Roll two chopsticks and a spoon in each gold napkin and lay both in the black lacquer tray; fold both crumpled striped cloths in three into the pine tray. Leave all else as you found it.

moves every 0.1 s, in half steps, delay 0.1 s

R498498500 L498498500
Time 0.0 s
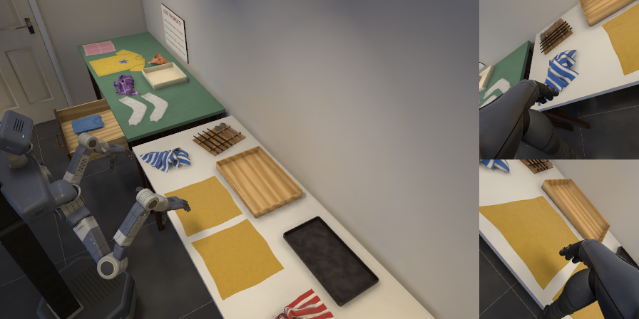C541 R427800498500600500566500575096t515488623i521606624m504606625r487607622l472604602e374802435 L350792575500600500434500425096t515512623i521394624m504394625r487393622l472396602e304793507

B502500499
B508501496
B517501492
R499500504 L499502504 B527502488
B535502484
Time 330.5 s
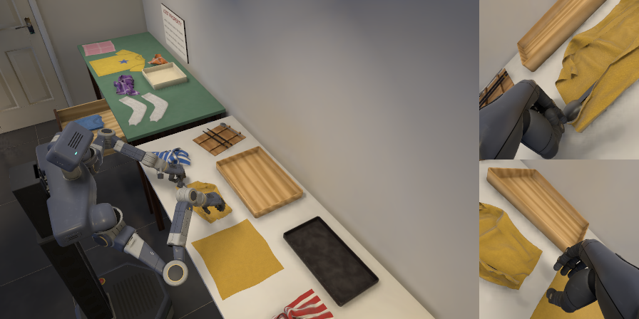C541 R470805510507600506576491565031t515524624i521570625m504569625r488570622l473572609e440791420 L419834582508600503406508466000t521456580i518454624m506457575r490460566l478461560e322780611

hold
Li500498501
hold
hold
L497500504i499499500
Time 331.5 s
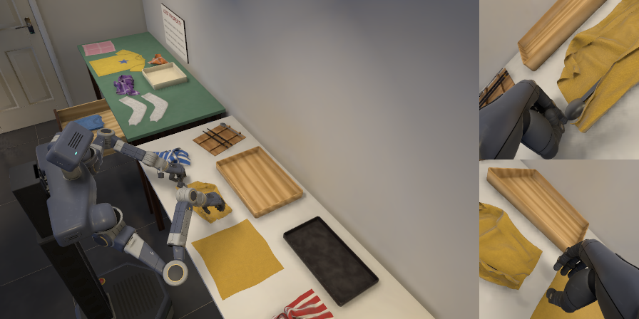C541 R470805510507600506576491565031t515524624i521570625m504569625r488570622l473572609e440791420 L419834584508600503406508466000t521456580i518455624m506457575r490460566l478461560e321780611

L504500503
L504500501
L502500498
L503498496
L505498495
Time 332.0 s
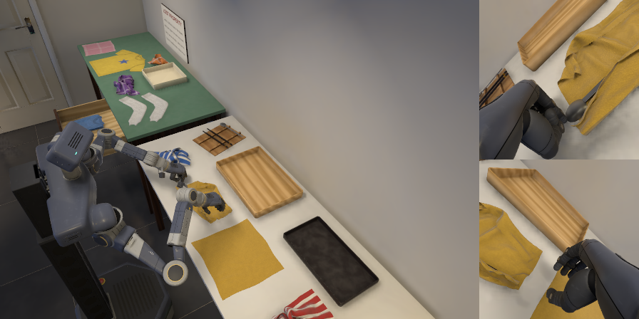C541 R470805510507600506576491565031t515524624i521570625m504569625r488570622l473572609e440791420 L421835584508600503406508466000t521456580i518453624m506457575r490460566l478461560e322780611

L505498493
L506500489
L508500487
L509498485e518498501
L508498487e516498501
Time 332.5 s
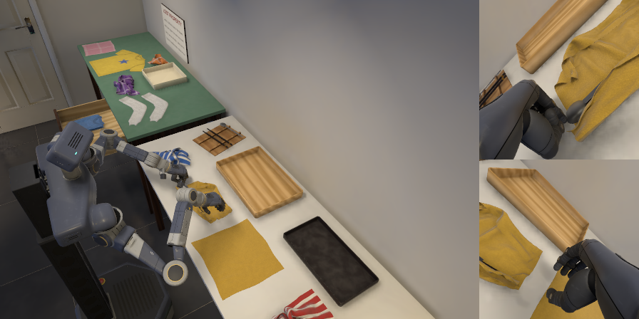C541 R470805510507600506576491565031t515524624i521570625m504569625r488570622l473572609e440791420 L423835582508600503406508466000t521456580i518453624m506457575r490460566l478461560e325781611

L508500487e516502499
L506500487e516504499
L506498487i499499500e516502499
L506498489
L503498492i500499500
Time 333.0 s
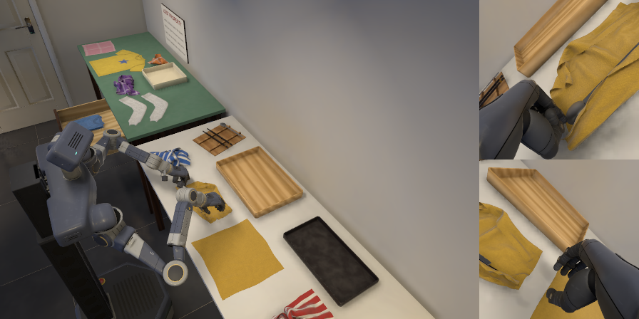C541 R470805510507600506576491565031t515524624i521570625m504569625r488570622l473572609e440791419 L425834578508600503406508466000t521456580i517453624m506457575r490460566l478461560e329781611

hold
L499498496i500498501
Li500498501
hold
Li499499500
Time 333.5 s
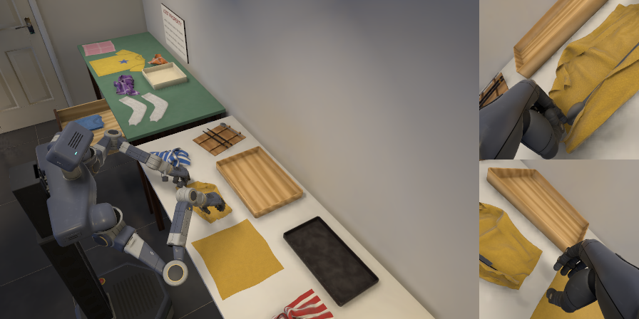C541 R470805510507600506576491565031t515524624i521570625m504569625r488570622l473572609e440791419 L425834578508600503406508466000t521456580i518453624m506457575r490460566l478461560e330782611

hold
hold
L498500498
L499500496i500501500
L497500493i500498501
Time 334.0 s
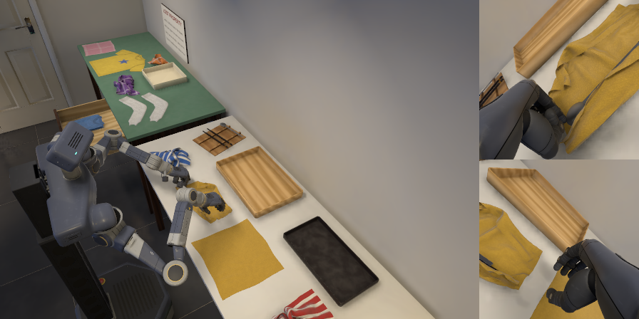C541 R470805510507600506576491565031t515524624i521570625m504569625r488570622l473572609e440791419 L425834577508600503406508466000t521456580i517452624m506457575r490460566l478461560e330782611

L497498491i500499500
L499498492
L503498492i500501500
L503500492i500501500
L504500490
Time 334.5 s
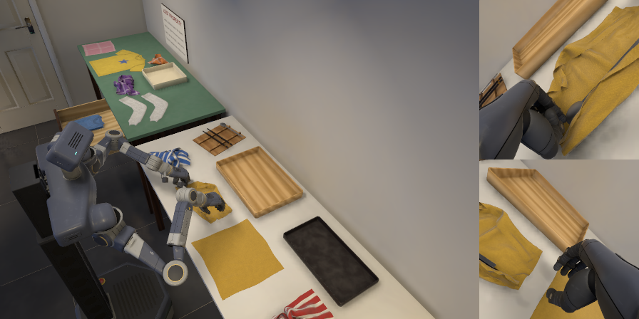C541 R470805510507600506576491565031t515524624i521570625m504569625r488570622l473572609e440791419 L426834575508600503406508466000t521456580i517452625m506457575r490460566l478461560e332782611

L504500489
L506498489
L506498489
L504500490i500499500
L504500490
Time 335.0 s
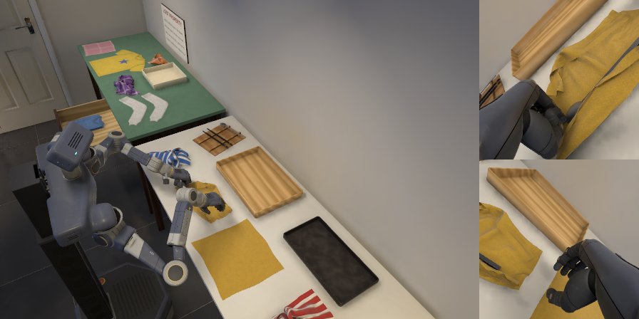C541 R470805510507600506576491565031t515524624i521570625m504569625r488570622l473572609e440791419 L428834573508600503406508466000t521456580i517453624m506457575r490460566l478461560e335783610

L503498492
L501498494i499498501
L501498496i499497501
Li500499501
L498500498i500502499
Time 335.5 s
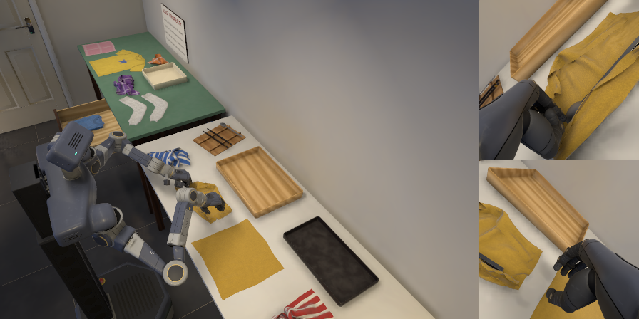C541 R470805510507600506576491565031t515524624i521570625m504569625r488570622l473572609e440791419 L429834571508600503406508466000t521456580i517450625m506457575r490460566l478461560e337783609

hold
hold
Li500498501
hold
Li500502500
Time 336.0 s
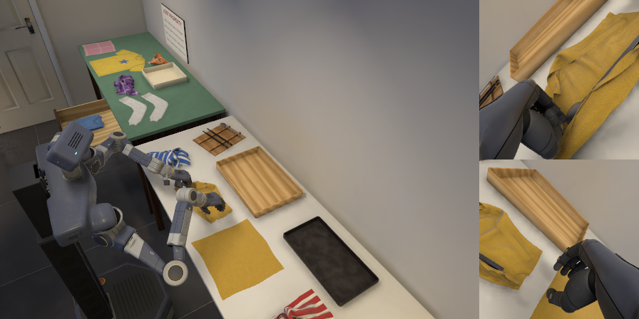C541 R470805510507600506576491565031t515524624i521570625m504569625r488570622l473572609e440791419 L429835571508600503406508466000t521456580i517450625m506457575r490460566l478461560e337784609

Li500502499
L498496500
L497494504500498498500
L497490506500496498500
L497486506500494500500e504490503
L499480504500492500500e512484502
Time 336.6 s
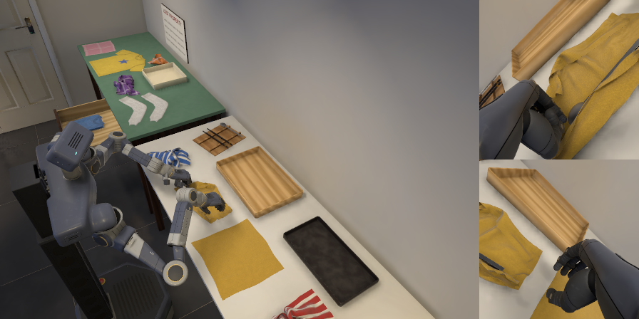C541 R470805510507600506576491565031t515524624i521570625m504569625r488570622l473572609e440791419 L428834572509600503407509464000t521456580i517452624m506457575r490460566l478461560e336784609

L504478503500490500500
L510478502500488500500
L516474503500484500500
L518472503500480500500
L518474503500480500500
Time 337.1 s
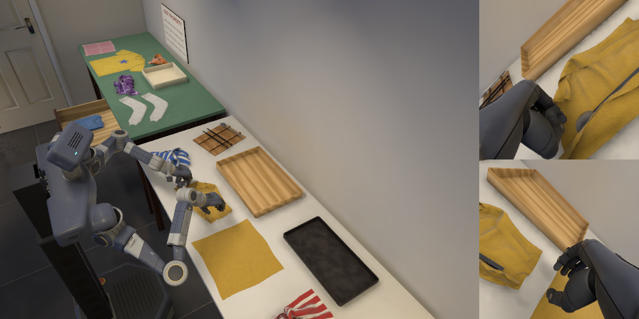C541 R470805510507600506576491565031t515524624i521570625m504569625r488570622l473572609e440791419 L431828573508600504411509455000t521456580i517452624m506457575r490460566l478461560e341781609

L514478502500484500500
L510484502500488500500
L506488501502492500500
hold
hold
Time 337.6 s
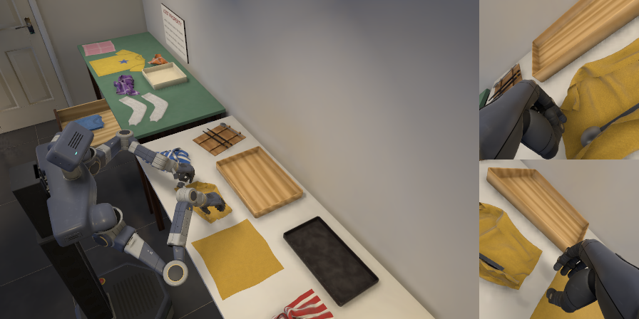C541 R470805510507600506576491565031t515524624i521570625m504569625r488570622l473572609e440791419 L434823574507600505418509443000t521456580i517452624m506457575r490460566l478461560e349779607

hold
Lt500499501
Lt499501516i499487504m500499509r500501503
Lt497516537i500466505m499488532r499501521l500502512
Lt495545541i501455501m498459547r498477548l499492536
Lt496550526i504459497m498446538r497442550l495461547
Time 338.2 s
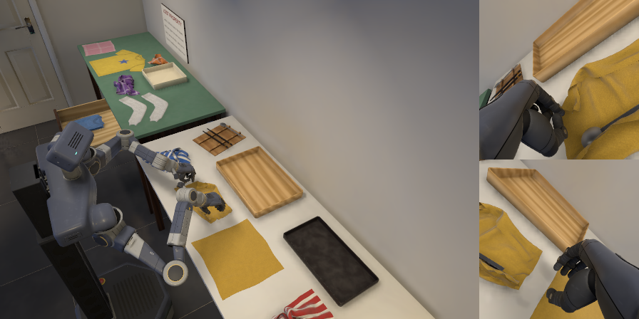C541 R470805510507600506576491565031t515524624i521570625m504569625r488570622l473572609e440791419 L434823574507600505418509443007t519463608i516430629m505452598r490463581l478464568e349779607

Lt497540506i503474496m499455517r498440531l493435528
Li503485496m500473502r500460507l496446505
Lt499507498m500487500r500482498l499474494
Lm500494500r500491498l500491496
hold
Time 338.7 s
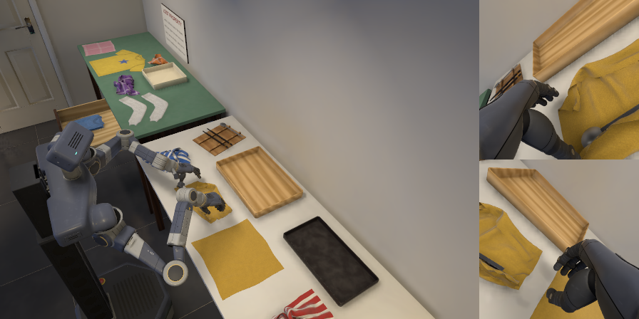C541 R470805510507600506576491565031t515524624i521570625m504569625r488570622l473572609e440791419 L434823574507600505418509443096t515511623i521395624m504394626r488397622l473400604e349779607

L500500500500498500500t500493501i500512501m500508499r500508500l500522506
Lt500489501i500516501m500512499r500512500l500508504
L500500500498496500500t500485501i500514501m500512500r500512500l501503502
L502500500498492500500t500488500i500512500m500513500r500512500l501502501
L504502501500488500500t500488500i500512500m500513500r500512500l501515502
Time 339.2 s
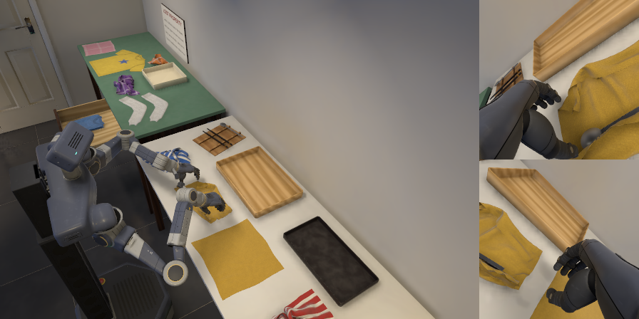C541 R470805510507600506576491565031t515524624i521570625m504569625r488570622l473572609e440791419 L435823574507600505420508441075t515498625i521411625m504406625r488407622l472406607e349779607

L506502499500486500500t500487500i500511500m500512500r500512500l500516501
L508502499500484500500t500488500i500512500m500512500r500512500l500511500e526496490
L510502502500480500500t500490500i500505500m500512500r500511500l500504500
L510504502500480502500t500492500i500505500m500505500r500505500l500503500
L510504500500478502500t500498500m500504500r500504500
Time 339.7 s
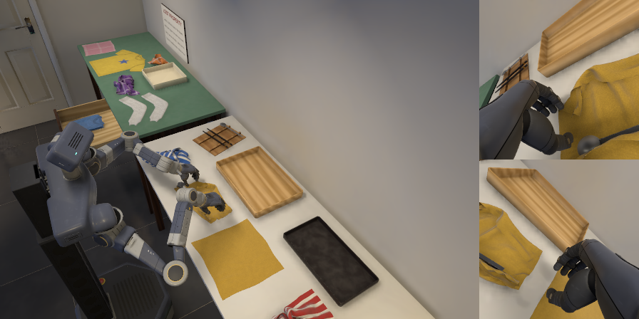C541 R470805510507600506576491565031t515524624i521570625m504569625r488570622l473572609e440791420 L437824574506600505430508429040t515481624i521426625m504426625r488426622l473424609e355779605

L510504500500478500500t500501500i500501500m500500501
L510504500500478500500t500496499i500503499m500502500
L510504502498478500500t500498500i500501500
L510504502498478500500t500494499i500503499m500502499
L510504502500478500500t500500501i500499500m500501500e527496482
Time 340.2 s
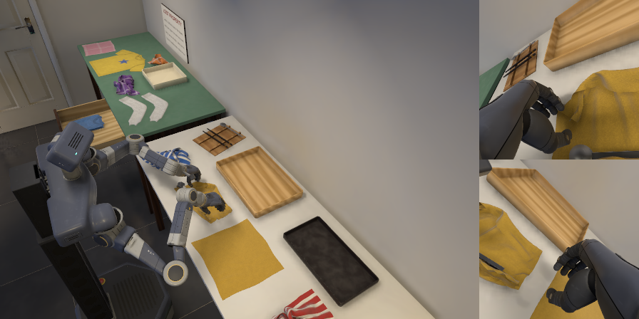C541 R470805510507600506576491565031t515524624i521570625m504569625r488570622l473572609e440791420 L441825574504600505446506416033t515477624i521430625m504429625r488428622l473426609e363781600

L508504499500478500500t500501500
L508504499500480500500
L508504501500482502500m500499500
L506502501500484500500
L504502501498488500500
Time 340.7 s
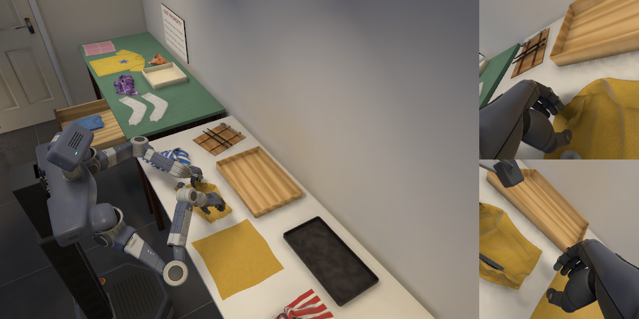C541 R470805510507600506576491565031t515524624i521570625m504569625r488570622l473572609e440791419 L443827575502600506463506407034t515478624i521429625m504429625r488428622l473426609e370781595

L504502501498490500500
hold
L500498500500496500500
hold
hold
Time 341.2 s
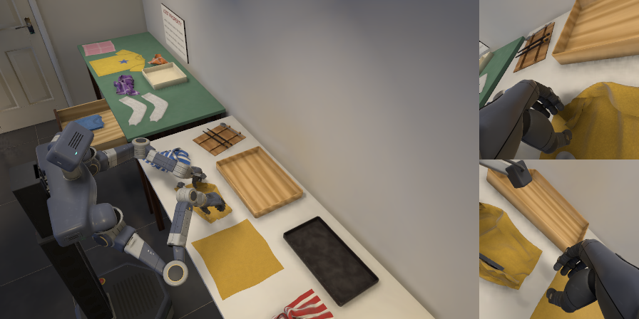C541 R470805510507600506576491565031t515524624i521570625m504569625r488570622l473572609e440791419 L444827575502600505470505405034t515478624i521429625m504428625r488428622l473426609e372782593

hold
L498504500
L500508500
L500514500
L500518500
L502522498
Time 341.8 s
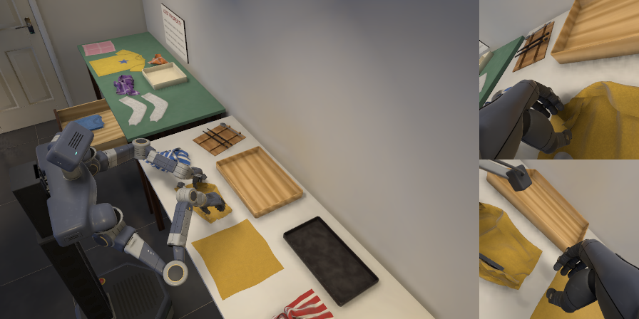C541 R470805510507600506576491565031t515524624i521570625m504569625r488570622l473572609e440791419 L445829575501600505470505405034t515478624i521429625m504428625r488428622l473426609e372782592

L502522498
L500516500
L500508500
L498504500
hold
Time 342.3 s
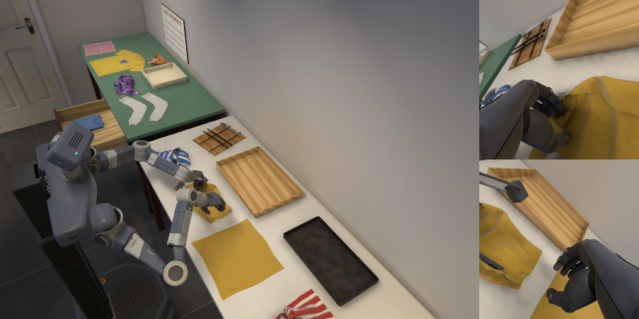C541 R470805510507600506576491565031t515524624i521570625m504569625r488570622l473572609e440791419 L446834575501600505470505405034t515478624i521429625m504428625r488428622l473426609e372785591

hold
hold
Lt500496500i500503500m500505500r500505500l500505500
hold
Lt500496500i500503500m500505500r500505500l500505500
Lt500496500i500503500m500505500r500505500l500505500
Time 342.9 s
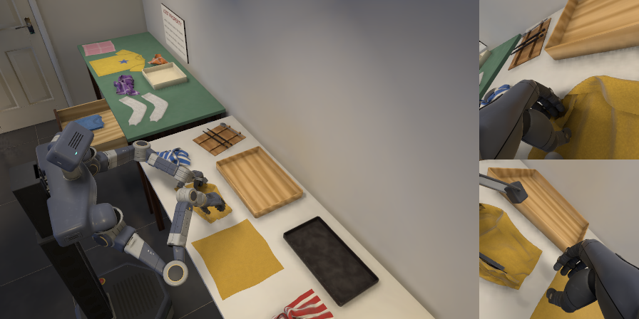C541 R470805510507600506576491565031t515524624i521570625m504569625r488570622l473572609e440791419 L445834574502600505470505405027t515474624i521432625m504433625r488433622l473430609e372785591

Li500503500m500505500r500505500l500505500
Lt500496500i500503500m500505500r500505500l500505500
Lt500496500i500503500m500505500r500505500l500505500
Lt500496500i500503500m500505500r500505500l500505500
Lt500496500i500503500m500505500r500505500l500505500
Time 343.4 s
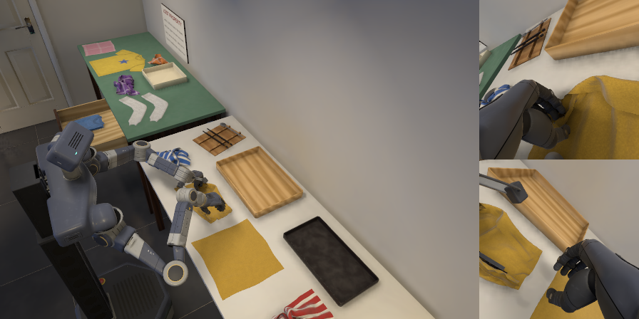C541 R470805510507600506576491565031t515524624i521570625m504569625r488570622l473572609e440791419 L445834574502600505470505405016t515469624i521436625m504440625r488440622l472438609e372785591

Lt500496500i500504500m500505500r500505500l500505500
Lt500496500m500505500r500505500l500505500
Lt500496500i500504500m500505500r500506500l500505500
Lt500496500i500504500m500505500r500506500l500505500
Lt500496500i500504500m500505500r500506500l501505500
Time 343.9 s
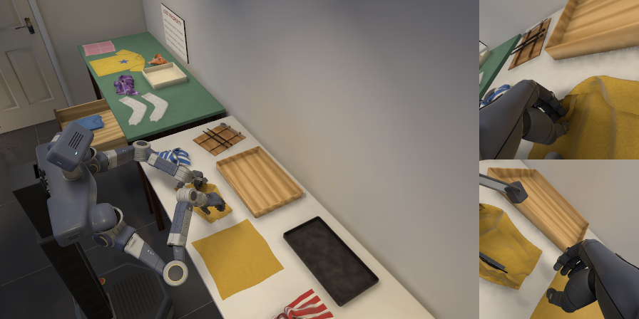C541 R470805510507600506576491565031t515524624i521570625m504569625r488570622l473572609e440791419 L445834574502600505470505405003t515463624i521441625m504448626r488449622l472446609e372785591

Lt499496500i500504500m500505500l501504500
Lt499495500i500504500
Lt499494500i500505500
Lt500493499i500505500
Lt500492499i500506500
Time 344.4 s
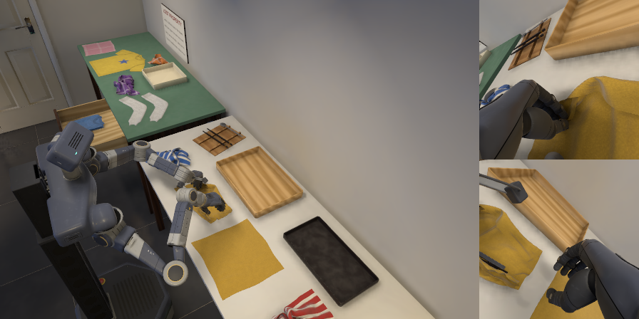C541 R470805510507600506576491565031t515524624i521570625m504569625r488570622l473572609e440791419 L445834574502600505470505405000t515461626i521446626m504451627r488453622l473451609e372785591

Lt500497498i500507498
Lt500490497i500506498m501504498
Lt500483494i499508497m501505497
Lt501478493i499508497m501505497
hold
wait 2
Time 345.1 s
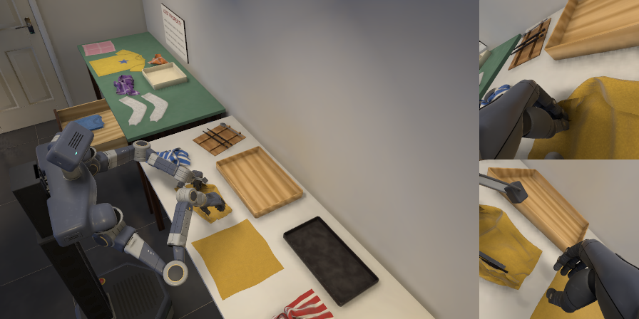C541 R470805510507600506576491565031t515524624i521570625m504569625r488570622l473572609e440791419 L445834574502600505470505405000t516462626i521449626m505452626r488454622l473451609e372785591

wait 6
L498494500500502500500
L500488502500504500500
L499480504500504500500e499484508
L499476506500506498500
L501474508500508498500
